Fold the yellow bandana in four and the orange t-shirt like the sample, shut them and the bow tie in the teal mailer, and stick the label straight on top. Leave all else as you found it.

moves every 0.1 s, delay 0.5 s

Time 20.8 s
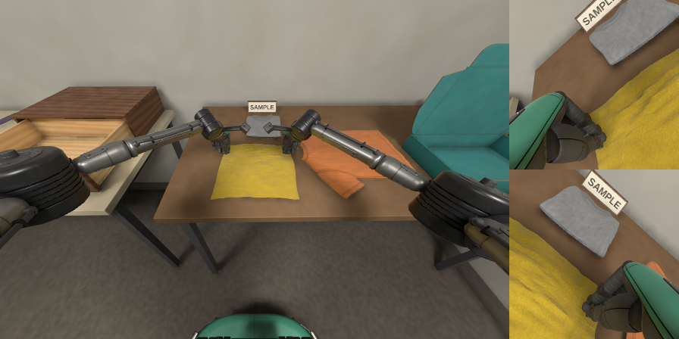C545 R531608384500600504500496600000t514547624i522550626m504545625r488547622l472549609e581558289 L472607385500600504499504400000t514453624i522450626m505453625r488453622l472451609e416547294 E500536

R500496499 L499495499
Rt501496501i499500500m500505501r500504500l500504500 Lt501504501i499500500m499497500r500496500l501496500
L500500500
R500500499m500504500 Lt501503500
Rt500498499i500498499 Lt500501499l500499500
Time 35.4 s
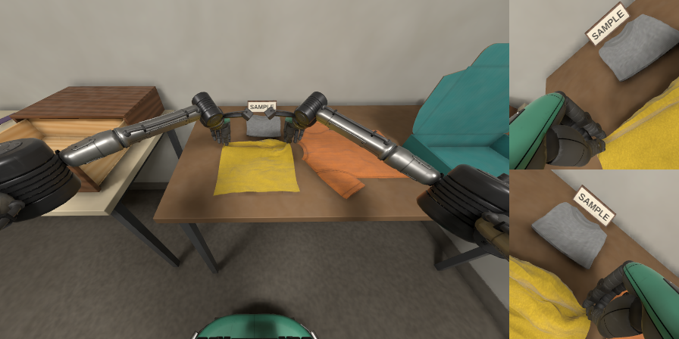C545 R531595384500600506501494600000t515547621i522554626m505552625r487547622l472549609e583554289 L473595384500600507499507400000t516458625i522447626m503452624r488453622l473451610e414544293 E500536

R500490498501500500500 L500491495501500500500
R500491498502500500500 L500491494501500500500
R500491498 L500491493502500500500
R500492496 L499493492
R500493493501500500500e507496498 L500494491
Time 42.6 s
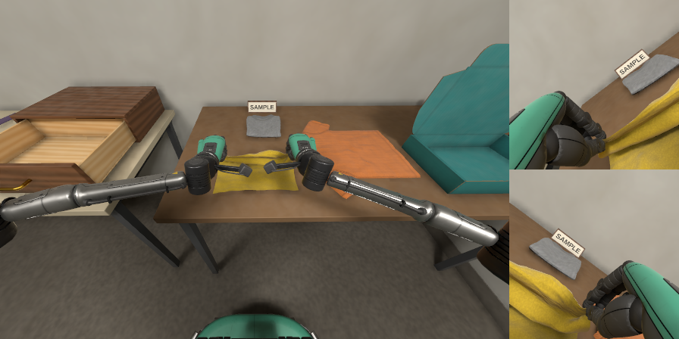C545 R529593363500584555500445584000t515547622i522553626m505552625r487547622l472549609e602564270 L472593362500584555499555416000t515458625i522447626m503452624r488453622l473451610e395552279 E500536

R500503494 L499503494
R500502497
hold
hold
hold
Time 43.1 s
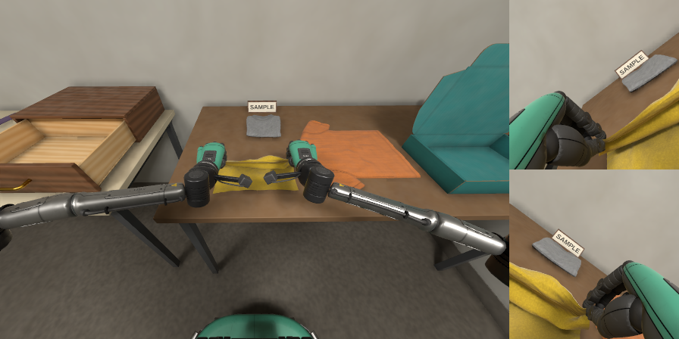C545 R529595358500582557500443582000t515547622i522553626m505552625r487547622l472549609e603565268 L472596357500582557499557418000t515458625i522447626m503452623r488453622l473451610e394553278 E500536

hold
R500500497501500500500 L500500497
R500501494 L501501494
R500503492 L500503492
R501503491 L500504490
R501505490500501500500 L500505489
R500506490 L501506489501500500500
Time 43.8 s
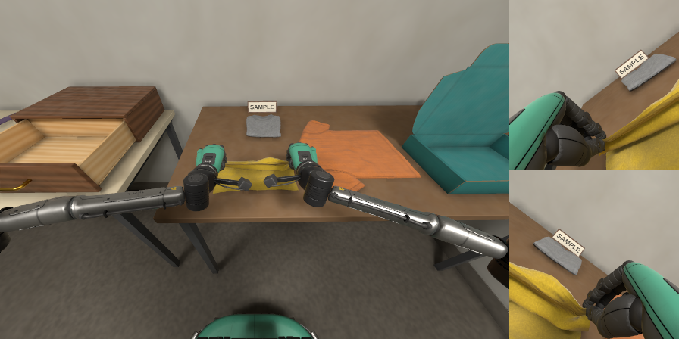C545 R529596357500582557500443582000t515547622i522553626m505552625r487547622l472549609e604565267 L472596356500582557499557418000t515458625i522447626m503452623r488453622l473451610e393553277 E500536

R499506490 L500507491
R500507491 L500508491
R500508492 L500508492
R500508493 L500508493
R500508494 L500507494e500500500
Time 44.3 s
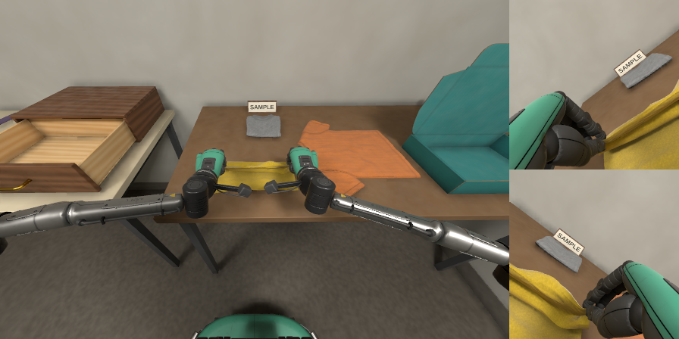C545 R529598354500582557501443582000t515547622i522553626m505552625r487547622l472549609e605566265 L472598352500582557499557418000t515458625i522447626m503452623r488453622l473451610e393554276 E500536

R500506496 L500506496
R500503498 L500503498
hold
R500500500
hold
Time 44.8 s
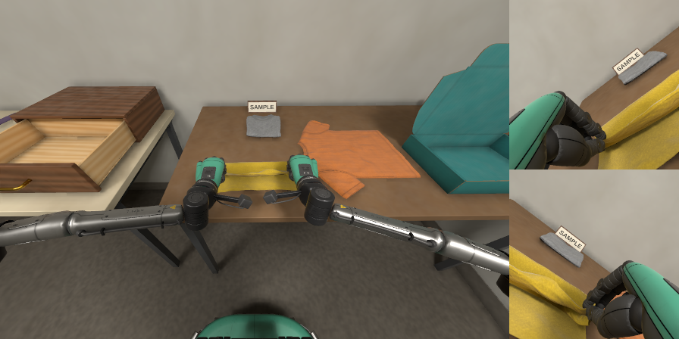C545 R529602349501582557501443582000t515547622i522553626m505552625r487547622l472549609e605568263 L472602348500582558499558418000t515458625i522447626m503452623r488453622l473451610e392557274 E500536

hold
R500499502 L500499502
R500498504 L500498504
R500498506 L500498506
R500498506 L500498507499500500500
R500498507501499500500e500496505 L500497508
R500497507e500496505 L499497508
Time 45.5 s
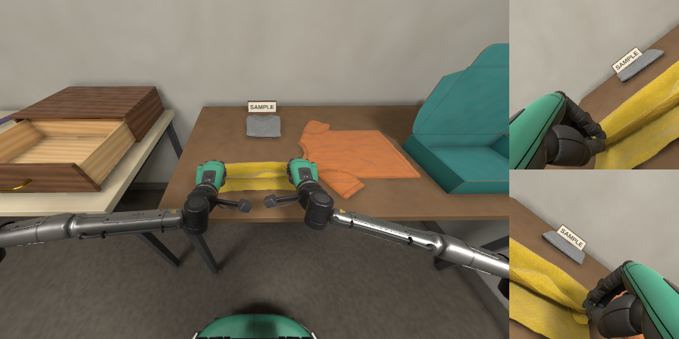C545 R529603348501582557501443582000t515547622i522553626m505552625r487547622l472549609e605568262 L472603347500582558499558418000t515458625i522447626m503452623r488453622l473451610e392557274 E500536

R501498506e499498503 L500498507
R500498505 L500498505
R500499503
hold
hold
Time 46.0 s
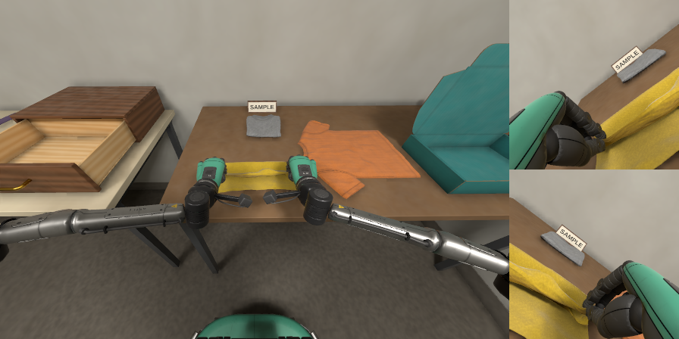C545 R529603351500582558501442582000t515547622i522553626m505552625r487547622l472549609e605567264 L472603350500582557499557418000t515458625i522447626m503452623r488453622l473451610e393556275 E500536

Rt505527484i497479490 Lt505461478i496524488
Rt503516492i498489495m500498498r500507501l499506501 L500500500t503474487i497514494m501499499r499494501l499495500
Rt501492500i500506499m499512500r499518502l498517501 Lt501501497i499493500m501485501r499484501l498482501
Rt500475502i499518500m499518500r498527502l500525500 Lt500520500i499481500m500480502r499473502l499473500
Rt501470503i498517499m500516500r500519499l501519500 Lt500526501i501481499m501476502r500482499l500482500
Ri499516500m500514501r501510498l501510499 Lt499524501i500483498m501484501r501492498
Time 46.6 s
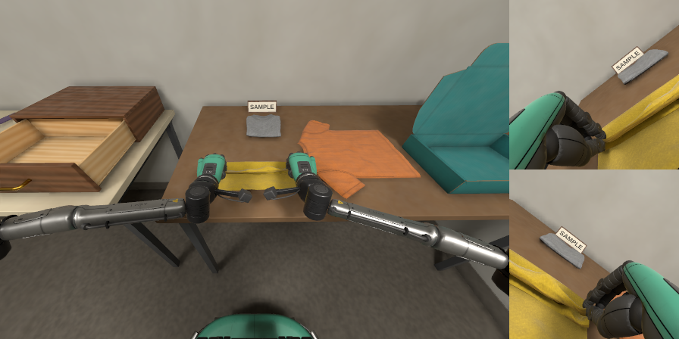C545 R529602353500581558500442581000t515547622i522553626m505552625r487547622l472549609e604567265 L472602352500582557499557418000t515458625i522447626m503452623r488453622l473451610e393556276 E500536

Rt500490501i500507500m500507501r502504498l501505499 Lt500510500i500493499m501492500r501495498l501495499
Rt500498500 Lt500502500i500499500m500498500
Lr500496500
Li500501500
Lm500501500
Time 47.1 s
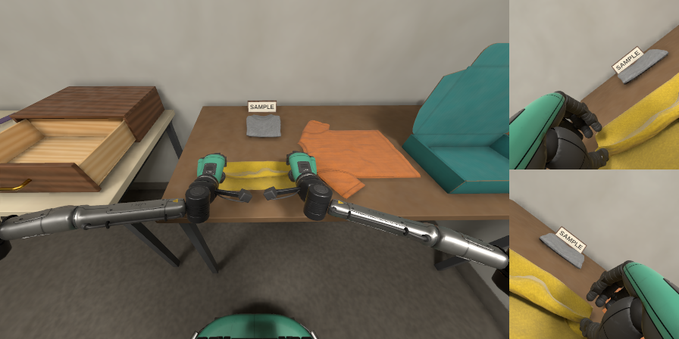C545 R529602353500581558500442581030t515524624i521570625m504569625r486572623l472573610e604567264 L472602352500582557499557418031t515476624i521429626m504430625r487429623l472427610e393556276 E500536

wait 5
R500499499
R500499496499500500500 L500500496
R500500493 L500500492499500500500
R500500490499500500500 L500500489
R500499487499500500500 L500499488499500500500
R500499486498500500500 L500500487499500500500
